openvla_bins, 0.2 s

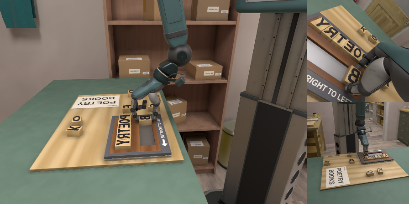R -32 51 683, 0 93 38, -100 1 -4, 25, tips 15 17 124, 15 70 125, 7 44 66. Base. Camera 359, 0 -92 -39

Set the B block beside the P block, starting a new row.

128 128 128 128 128 128 26 127 126 128 128 130 128 128 128 128 128 128 128
